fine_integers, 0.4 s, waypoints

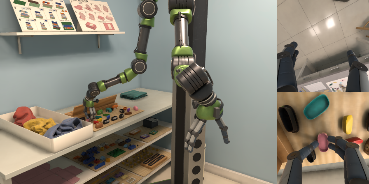R 481 -351 33, 0 0 -100, -47 88 0, 23, tips 0 -20 145, 12 20 146, -12 21 147. L 254 740 270, 0 0 -100, -100 0 0, 126, tips 0 75 145, 12 -74 147, -12 -74 147. Base. Camera 732 1392 632, -33 -92 -23, -94 34 -1
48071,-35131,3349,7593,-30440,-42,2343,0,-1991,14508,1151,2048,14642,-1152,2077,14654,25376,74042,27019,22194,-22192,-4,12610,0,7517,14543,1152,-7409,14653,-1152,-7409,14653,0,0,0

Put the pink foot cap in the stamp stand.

47145,-39031,9792,7646,-30437,-79,843,0,-1195,14255,1151,1384,14455,-1151,1473,14496,25312,74079,26988,22206,-22203,-1,12610,0,7519,14542,1152,-7410,14652,-1151,-7410,14652,-17,-24,0
